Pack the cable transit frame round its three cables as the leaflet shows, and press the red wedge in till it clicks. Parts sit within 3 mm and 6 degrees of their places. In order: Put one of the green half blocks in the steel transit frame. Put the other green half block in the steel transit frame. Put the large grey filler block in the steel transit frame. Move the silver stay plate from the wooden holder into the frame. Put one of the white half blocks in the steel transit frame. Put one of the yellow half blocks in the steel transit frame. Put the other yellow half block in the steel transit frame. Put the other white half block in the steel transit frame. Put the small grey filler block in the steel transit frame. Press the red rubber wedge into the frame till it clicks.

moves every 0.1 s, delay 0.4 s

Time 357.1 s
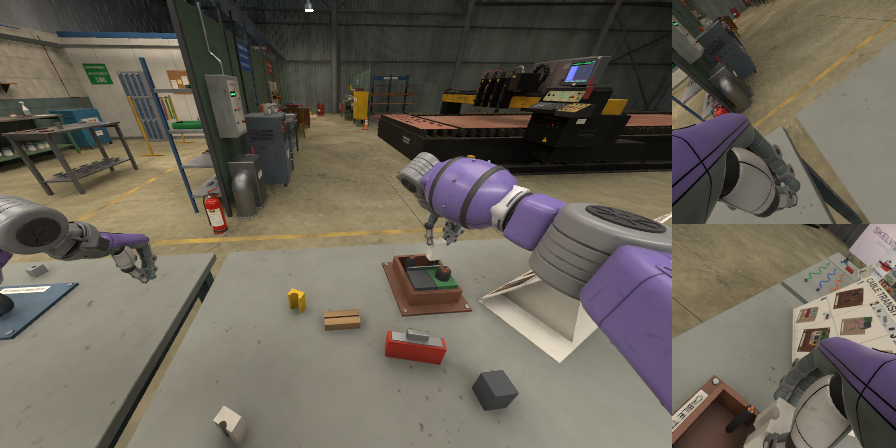C531 R568590378499600499599501513032t515523624i523570625m506570625r490543556e566542303 L390590342500600499505500400000t515456624i524447626m506449625r490459560e375554245 E495531

R500503501501499500500
R501505501502499501500
R501508500
R500511500
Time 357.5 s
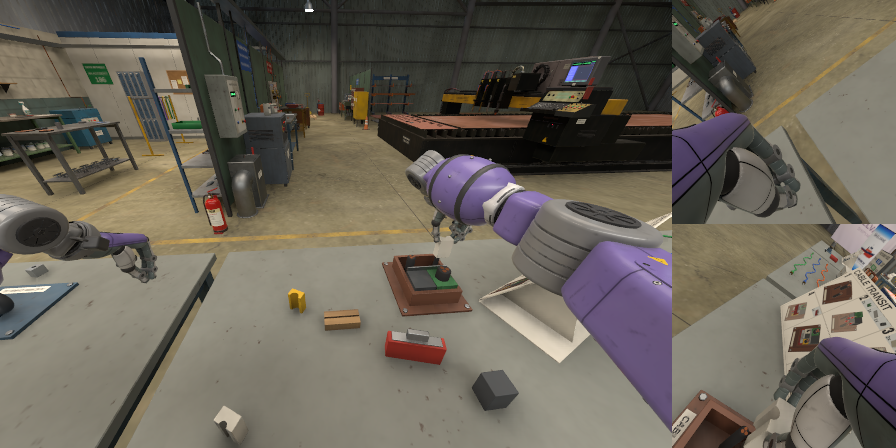C531 R571590380500600500600500509032t515523624i523570625m506570625r490543556e564542304 L390590342500600500505500400000t515456624i524447626m506449625r490459560e375554246 E495531

R499511502
R499508503
R500510501
R500515500
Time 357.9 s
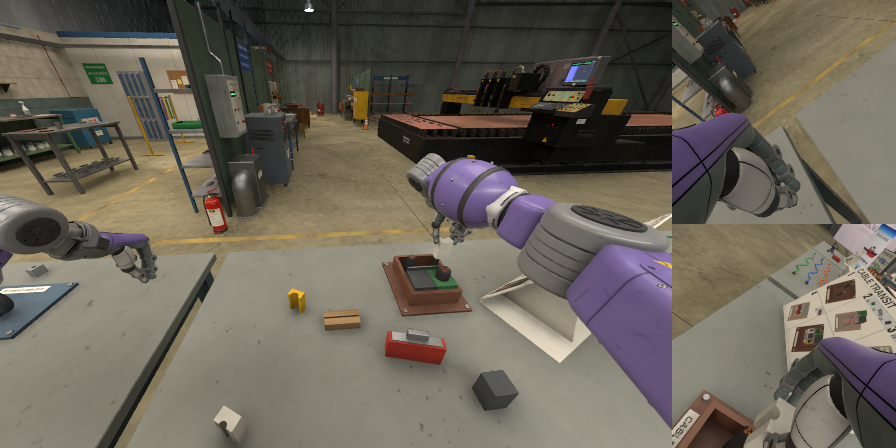C531 R571593380499600502600501510032t515523624i523570625m506570625r490543556e566544303 L390590342500600500505500400000t515456624i524447626m506449625r490459560e375554246 E495531

R500520500
R500522501
R500524501
R499524500
